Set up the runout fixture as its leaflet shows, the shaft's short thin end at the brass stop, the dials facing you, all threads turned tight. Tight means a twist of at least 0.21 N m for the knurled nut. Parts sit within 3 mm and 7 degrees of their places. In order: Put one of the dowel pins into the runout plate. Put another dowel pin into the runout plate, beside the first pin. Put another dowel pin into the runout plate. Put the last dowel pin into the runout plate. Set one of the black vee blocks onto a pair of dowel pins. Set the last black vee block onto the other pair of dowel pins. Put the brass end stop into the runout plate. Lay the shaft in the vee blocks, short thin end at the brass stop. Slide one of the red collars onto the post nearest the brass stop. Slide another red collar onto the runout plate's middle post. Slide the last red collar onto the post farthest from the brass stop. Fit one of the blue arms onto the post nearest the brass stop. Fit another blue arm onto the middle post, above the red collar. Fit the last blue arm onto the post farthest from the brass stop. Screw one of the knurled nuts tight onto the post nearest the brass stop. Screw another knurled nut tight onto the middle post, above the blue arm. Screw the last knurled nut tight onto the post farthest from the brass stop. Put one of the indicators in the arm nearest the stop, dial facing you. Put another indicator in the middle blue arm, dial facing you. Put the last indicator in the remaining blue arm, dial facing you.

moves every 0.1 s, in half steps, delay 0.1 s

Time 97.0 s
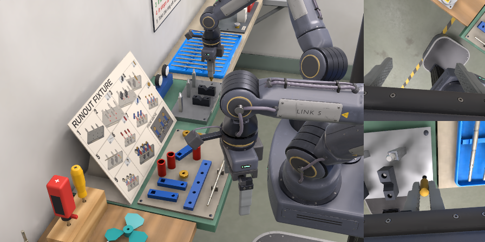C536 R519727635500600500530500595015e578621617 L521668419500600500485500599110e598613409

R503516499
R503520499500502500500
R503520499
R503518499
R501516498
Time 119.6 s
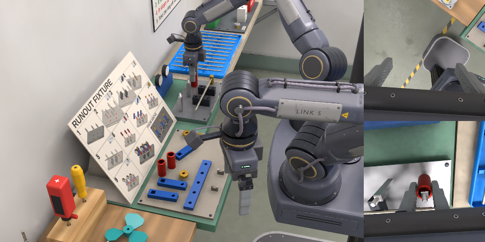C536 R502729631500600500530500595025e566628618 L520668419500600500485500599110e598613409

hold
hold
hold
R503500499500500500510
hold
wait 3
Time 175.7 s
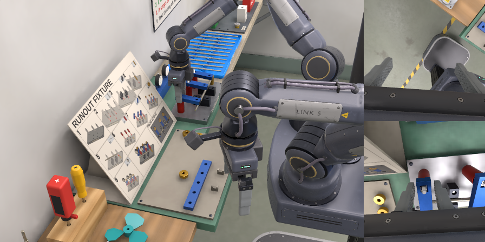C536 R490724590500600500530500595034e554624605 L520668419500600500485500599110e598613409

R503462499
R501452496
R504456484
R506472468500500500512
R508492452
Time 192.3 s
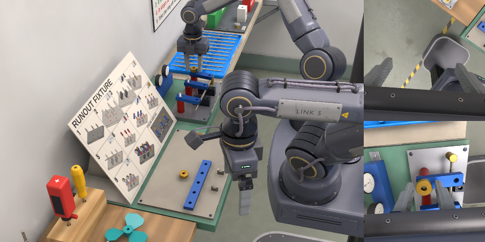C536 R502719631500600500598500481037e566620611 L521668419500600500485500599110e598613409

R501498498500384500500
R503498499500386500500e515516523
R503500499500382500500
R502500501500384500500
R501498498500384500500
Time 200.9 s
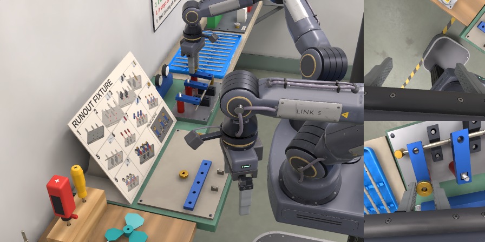C536 R502720631501600500456501410027e577640630 L521668419500600500485500599110e598613409

R503498499500548500500
R503498499500592500500e497488492
R503498499500612500500
R503498499500616500500
R503498499500616500500
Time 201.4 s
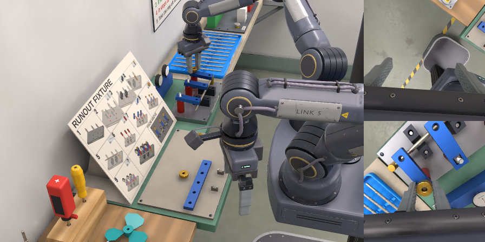C536 R502720631500600500415500448027e577638628 L521668419500600500485500599110e598613409

R503498499500618500500e494482487
R503498499500618500500
R503498499500618500500
R503498499500616500500
R503498499500616500500e492484486
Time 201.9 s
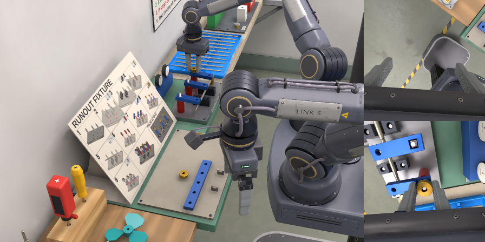C536 R502720631500600500415500553027e574632624 L520668419500600500485500599110e598613409

R503498499500616500500
R504498500501618498500
R504498500501618498500
R504498500500618500500e489484483
R503498497500618500500
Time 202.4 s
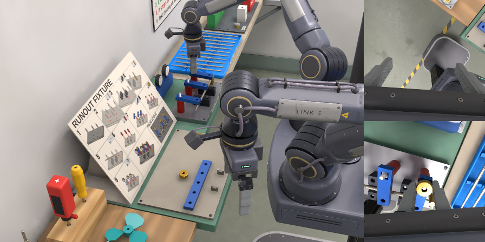C536 R502720631500600500495500600027e572627619 L521668419500600500485500599110e598613409

R503498497501616498500
R503498497501618498500e488486482
R503498497500618500500
R503498497500618500500
R503498497500616500500
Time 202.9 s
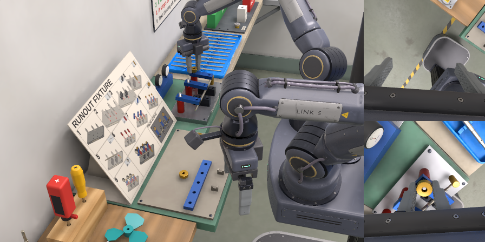C536 R502720631500600500592500539027e569623615 L521668419500600500485500599110e598613409

R503498497500616500500
R503498497500614500500e488490482
R503498497500618500500
R503498497500610500510
R503498497500568500500
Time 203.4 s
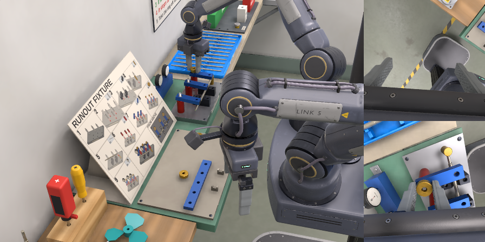C536 R502720631500600500577500437027e565619609 L521668419500600500485500599110e598613409

hold
hold
R501498498
R500498500500500500500
hold
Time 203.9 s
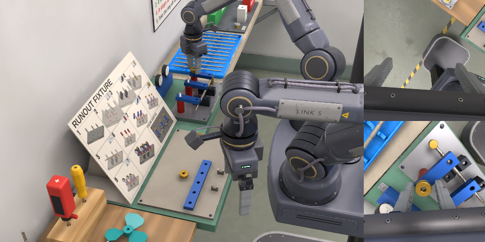C536 R502720631500600500555500417037e564618607 L521668419500600500485500599110e598613409

hold
hold
R503498499500450500500
R503500499500402500500e515510523
R502500501500384500500
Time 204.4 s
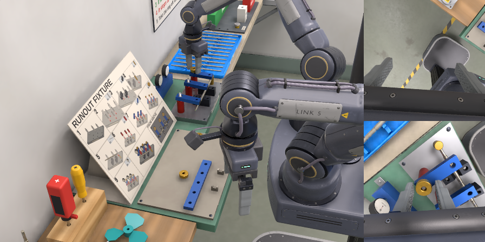C536 R502720631500600500574500432037e564619608 L520668419500600500485500599110e598613409

R502498501500384500500
R501498498500382500500
R503500499500382500500
R502500501498384499500e515518523
R502498501498384499500
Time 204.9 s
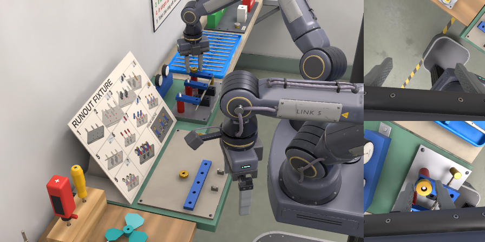C536 R502720631500600500594500534037e568622613 L521668419500600500485500599110e598613409

R503498499500384500500
R501498498499382502500e514516520
R501498498500384500500
R502498501500382500500
R503500499500384500500e512518520
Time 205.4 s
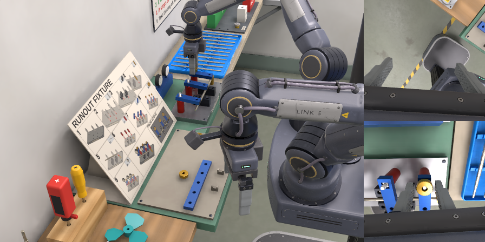C536 R502720631500600500513500599037e571626619 L521668419500600500485500599110e598613409

R503500499500384500500
R502498501500384500500
R502498501500384500500e510522519
R501498498500384500500
R503500499500384500500
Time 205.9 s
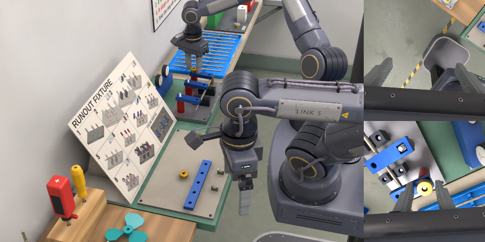C536 R502720631500600500418500557037e574632624 L521668419500600500485500599110e598613409

R501500498499382502500
R502498501500382500500e511524517
R502498501500382500500
R503498499500382500500
R501498498500384500500
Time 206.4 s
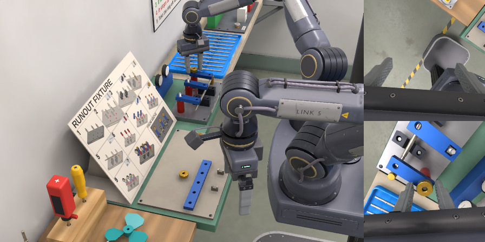C536 R502720631500600500411500454037e576637628 L521668419500600500485500599110e598613409

R501500498500390500463e506522513
R502500501500432500500
R503498499500476500500
hold
hold
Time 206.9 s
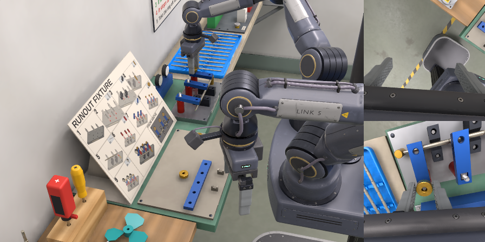C536 R502720631500600500456501410028e578641630 L521668419500600500485500599110e598613409

hold
R503498499499508502500
R503498499499550502500
R503498499500594500500
R501498498500612500500e493484491
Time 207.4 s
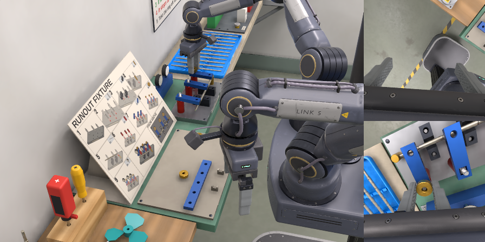C536 R502720631500600500436500423027e578640630 L521668419500600500485500599110e598613409

R503498499500618500500
R503498499500616500500
R503498499500618500500
R503498499500618500500e492482486
R503498499500618500500
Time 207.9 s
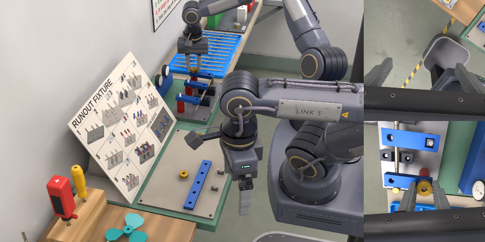C536 R502720631500600500402500521027e575634626 L521668419500600500485500599110e598613409

R503498499500618500500
R503498499500616500500
R504498500500616500500e491484484
R504498500500616500500
R504498500500618500500
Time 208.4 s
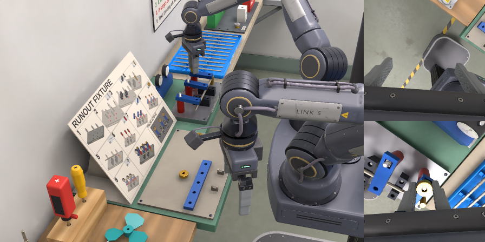C536 R502720631500600500475500597027e573629622 L520668419500600500485500599110e598613409

R504498500500616500500
R503498497501616498500e489486485
R503498497501616498500
R503498497500616500500
R503498497500616500500
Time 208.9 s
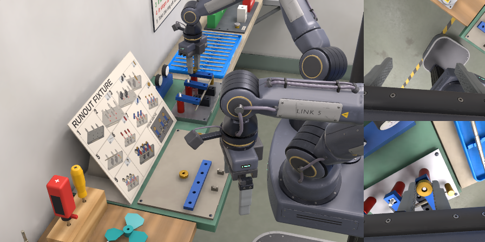C536 R502720631500600500574500568027e570625617 L521668419500600500485500599110e598613409

R503498497500618500500
R503498497500618500500e488490482
R503498497500618500500
R503498497500616500500
R503498497500618500500
